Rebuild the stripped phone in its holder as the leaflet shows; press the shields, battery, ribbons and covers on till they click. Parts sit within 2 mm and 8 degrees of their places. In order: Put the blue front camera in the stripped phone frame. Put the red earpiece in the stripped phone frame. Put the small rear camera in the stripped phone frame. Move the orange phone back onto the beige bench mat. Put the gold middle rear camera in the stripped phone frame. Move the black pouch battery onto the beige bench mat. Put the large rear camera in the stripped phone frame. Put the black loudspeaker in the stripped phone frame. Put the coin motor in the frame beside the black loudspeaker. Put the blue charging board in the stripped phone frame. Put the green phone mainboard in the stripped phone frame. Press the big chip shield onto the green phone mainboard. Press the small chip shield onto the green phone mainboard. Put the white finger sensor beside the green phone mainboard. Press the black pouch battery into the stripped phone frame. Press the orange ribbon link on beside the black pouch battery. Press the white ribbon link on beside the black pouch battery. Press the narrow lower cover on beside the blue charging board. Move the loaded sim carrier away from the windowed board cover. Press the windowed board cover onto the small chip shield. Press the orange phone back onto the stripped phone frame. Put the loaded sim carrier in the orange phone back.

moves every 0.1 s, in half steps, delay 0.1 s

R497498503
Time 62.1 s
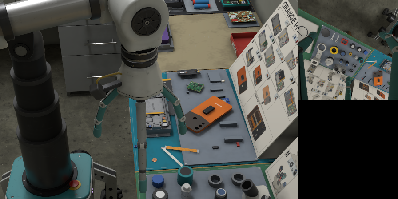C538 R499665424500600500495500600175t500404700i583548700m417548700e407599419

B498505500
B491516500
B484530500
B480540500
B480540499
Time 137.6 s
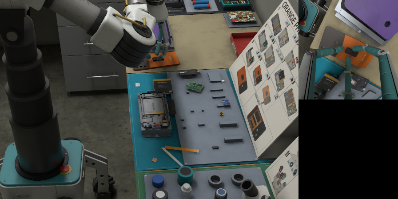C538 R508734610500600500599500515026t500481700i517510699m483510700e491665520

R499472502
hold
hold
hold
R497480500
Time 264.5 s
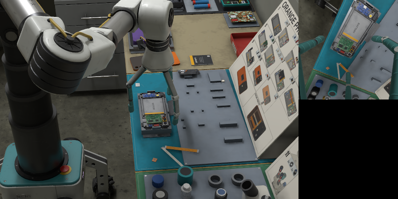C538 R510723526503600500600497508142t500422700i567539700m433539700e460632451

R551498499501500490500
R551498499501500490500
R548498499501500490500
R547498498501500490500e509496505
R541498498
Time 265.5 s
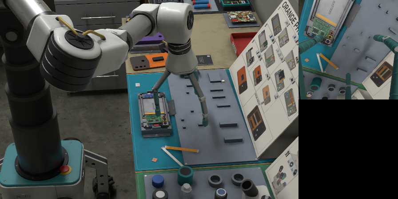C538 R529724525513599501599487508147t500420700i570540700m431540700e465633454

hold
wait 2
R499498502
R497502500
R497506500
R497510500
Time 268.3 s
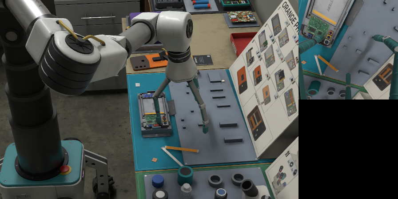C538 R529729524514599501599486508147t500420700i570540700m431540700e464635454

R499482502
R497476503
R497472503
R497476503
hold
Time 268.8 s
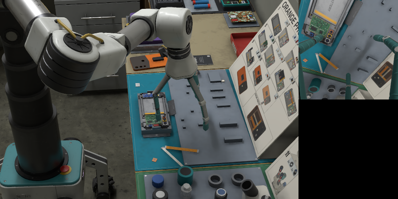C538 R529726524514599501599486508148t500419700i570540700m431540700e463634453

hold
hold
hold
R499490502t500505500i496497500m504497500
R497482503t500511500i491495500m509495500
R495474509t500511500i490494500m510494500
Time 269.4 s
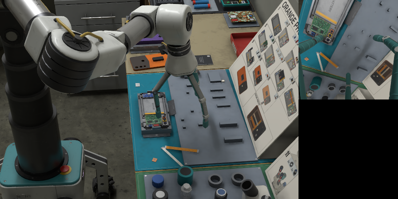C538 R529724524514599501599486508142t500423700i567539700m433539700e463633453

R488472516t500511500i490494500m510494500
R481478531500500503500t500511500i490494500m510494500
R471486543t500511500i490494500m510494500
R463492555t500511500i490494500m510494500
R458496564500500503500t500512500i490494500m510494500
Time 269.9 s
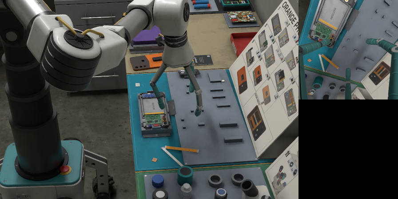C538 R526720529513599501599487508104t500442700i551529700m450529700e464633454

R455498567499502504500t500512500i490494500m510494500
R454498571499502504500t500512500i490494500m510494500e532512527
R454498571499502504500t500512500i490494500m510494500
R453496573500500506500t500512500i489494500m511494500
R451498572499500507500t500512500i489494500m511494500
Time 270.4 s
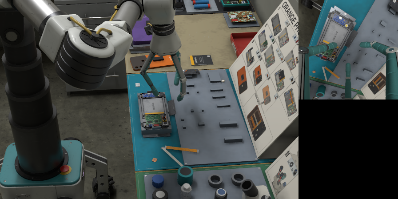C538 R517720542511599501599489507066t500462700i535520700m466520700e470636459

R451498572499500507500t500513500i489494500m511494500
R453498570499500507500t500513500i489494500m511494500
R454498571500500506500t500512500i489494500m511494500
R454498571500500506500t500506500i495497500m505497500
R453500573500500506500t500504500i495497500m505497500e533518547
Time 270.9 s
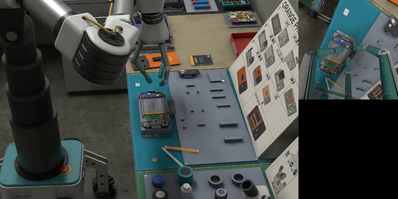C538 R508720557506600500600494507026t500482700i517510700m483510700e478640468

R450504576500500506500t500504499i495497499m505497499e533520550
R449514577500500506500t500510497i489493496m511493496
R449538577499500507500t500499500i499500500m501500500
R450562573t500496501m497502501
R463572555499500504500i505503502
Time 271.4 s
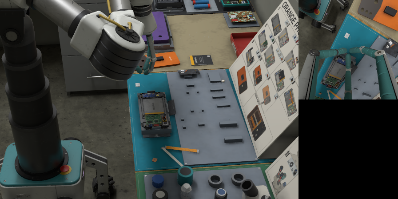C538 R498724572502600500600498507012t500487699i510506698m490506698e485646480

R477566533
R491544513
hold
hold
hold
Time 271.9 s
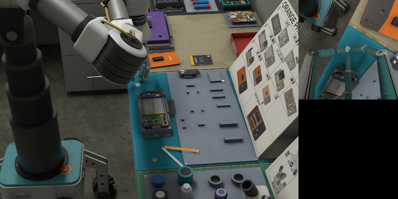C538 R494734577500600500600500507019t500484699i514508699m486508699e486654487

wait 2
R497502500
R498506499500498500500
R498510499
R498512499
R499512502500498500500
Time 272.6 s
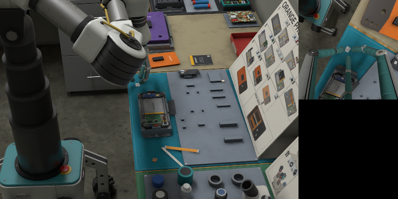C538 R494735577500600500600500507019t500484699i514508699m486508699e485654486

R499512502
R499510502
R499510502
R499508502
R499508502
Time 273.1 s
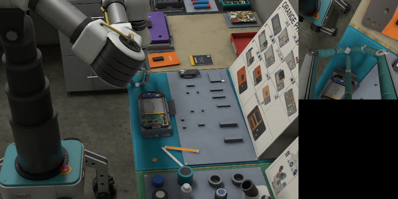C538 R494738577500600500600500508019t500484699i514508699m486508699e484655486

R499508502
R499498502
hold
hold
hold
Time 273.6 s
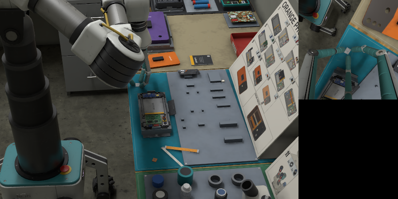C538 R494739577500600500600500508019t500484699i514508699m486508699e484656486

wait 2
Rt500502500i499499500m501499500
Rt500505500i496498500m504498500
hold
Rt500505500i496498500m504498500
Rt500505500i496498500m504498500
R499500502t500505500i496497500m504497500
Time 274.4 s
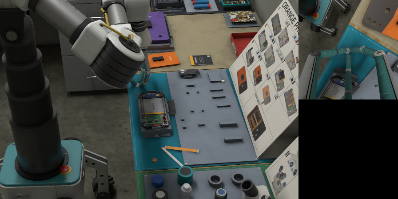C538 R494738577500600500600500508010t500489700i510506700m490506699e484656486

Rt500505500i496497500m504497500
Rt500502499i498499499m502498499
Rt500506497i493496496m508495496
Rt500508497i491495496m509494496
R496500502t500508497
hold
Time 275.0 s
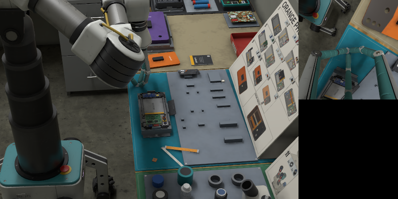C538 R494738577500600500600500508007t500491700i509505699m491506700e484656486

hold
hold
R499500502
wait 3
R499498502
R499494502
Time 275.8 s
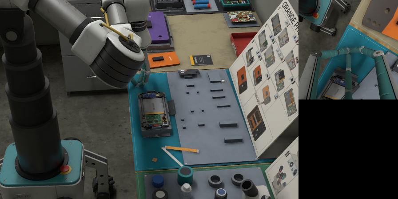C538 R494738577500600500600500508007t500491699i509505699m491506700e484656486

R499488502
R498472499
R501454490500504500500
R506438460500526500500
R512432428500552500500
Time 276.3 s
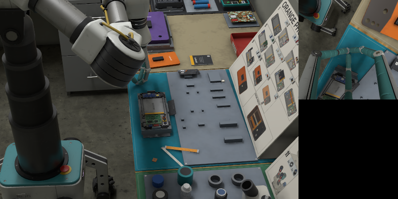C538 R494735576500600500600500508007t500491699i509505700m491506700e485654485

R515448397499578502500
R518468381499598502500e430468397
R518486378499608502500e420470397
R518494381500614500500e418470408
R518498381498616499500e417470415
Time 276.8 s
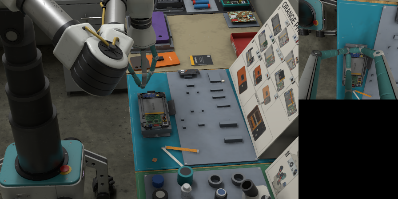C538 R498726554500600501586501450007t500491699i509505700m491506700e471647464

R518498381498614499500
R519500377497610500500
R519502379498602499500
R516516402498580499500
R509528434498554499500
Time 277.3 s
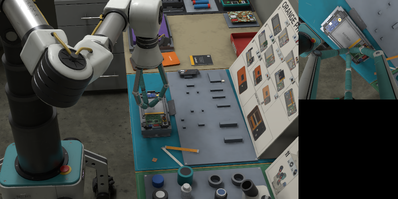C538 R502726532500600500533500405007t500491699i509505700m491506700e458642452

R503526469498528499500
R502516489500514500500
hold
hold
hold
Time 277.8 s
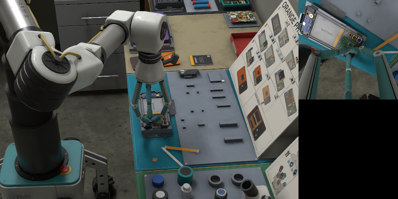C538 R503730523500600500508500400007t500491699i509505700m491506700e452641449

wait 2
R496500502
R496502502
R497504503
R497504503
R499504502
R499504502
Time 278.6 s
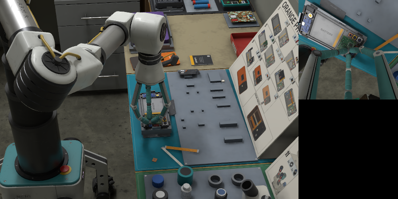C538 R503731523500600500508500400007t500491699i509505700m491506700e452641449

R499504502
R499506502
R499498502
hold
hold
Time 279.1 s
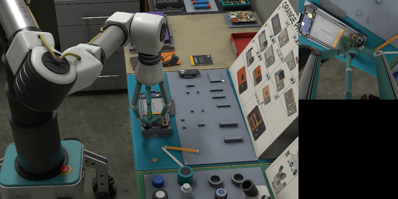C538 R503731523500600500508500400007t500492699i509505700m491506700e452641449

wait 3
R499502502
R499506502
R497512503
R497514503
R497516500
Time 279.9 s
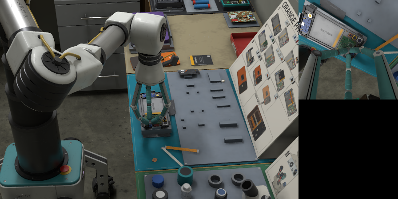C538 R503732523500600500508500400007t500492699i509506700m491506700e452641449

hold
R497516500
hold
hold
R497510500t500507498i491495497m508494497
R496504502t500503499i496497498m504497498
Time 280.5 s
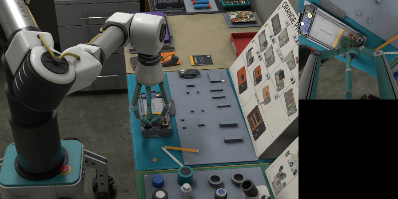C538 R503732523500600500508500400007t500491699i509505699m491506699e452642449

R496502502t500497500i501500500m499499500
R497500503t500495500i503502500m497501500
R497494503t500495501i503502501m497501501
R497490503t500495501
R499484502t500498501i503502502m498501501
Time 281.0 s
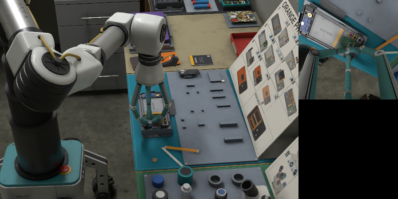C538 R503732523500600500508500400013t500487699i511506699m489507699e452642449

R499482502t500501500i501501500
Rt500501500m500500499
Ri499500500m501500500
hold
Ri499499500
hold
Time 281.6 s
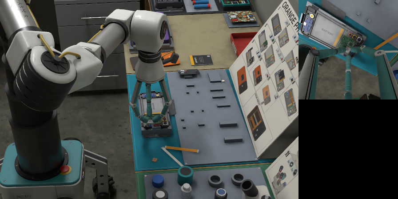C538 R503730523500600500508500400014t500486700i512507700m489507700e452641449

hold
R499482492500492500500m499500500
R500470476500482500500
R503470444500454500500
R507482416500424500500
R509490397498400499500
R511498393500388500500
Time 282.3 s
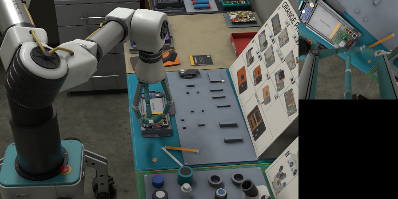C538 R504726516500600500529500404014t500486700i512507700m488507700e448636445

R509508394500384500500
R508524402500388500500
R506540426500408500500
R502550454498434499500
R501538480498462499500
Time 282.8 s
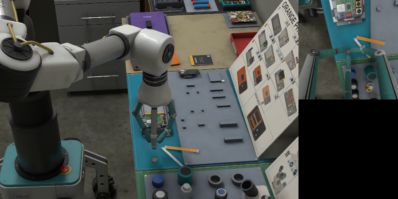C538 R506729495500600501587501451014t500486700i512507700m488507700e438628440

hold
R500506500
hold
hold
hold
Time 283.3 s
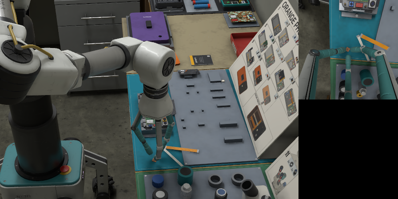C538 R507734492500600500594500466014t500486700i512507700m488507700e438629440

R497500500500498500500
R496504499500496500500
R496508499500494500500
R497510500
R497510500
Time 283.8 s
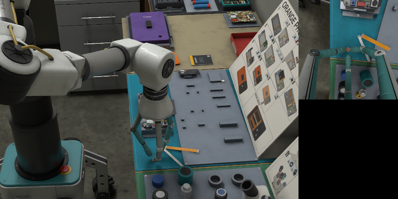C538 R506735492500600500595500468014t500486700i512507700m488507700e438629440

R499510502
R499510502
R497510503
R497510503
R499508502
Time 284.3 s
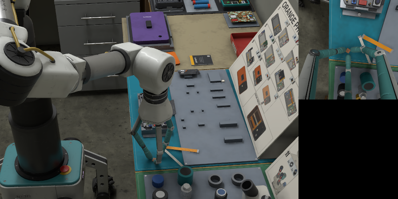C538 R506738492500600500595500468014t500486700i512507700m488507700e438630441

R499506502
R499498502i501501500
hold
hold
hold
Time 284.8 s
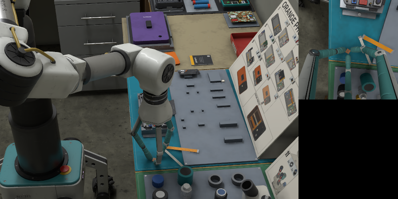C538 R506738492500600500595500468015t500486700i512507700m488507700e438631441

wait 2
Rt500504500i497498500m503499500
Rt500505500i496498500m505498500
Rt500506500i496498500
Rt500506500i496498500m505497500
Rt500506500i496497500m505497500
R497500500t500505500i495497500m505497500
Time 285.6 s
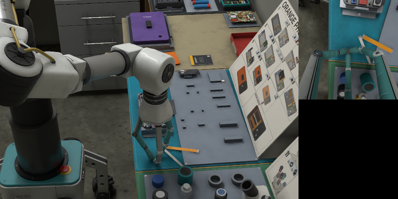C538 R506738492500600500595500468004t500494700i508505700m492505700e438631441

Rt500502499i496498498m505498498
Rt500506497i491495496m510495496
Ri490495495m510494495
R496500502t500507497
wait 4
R499498502
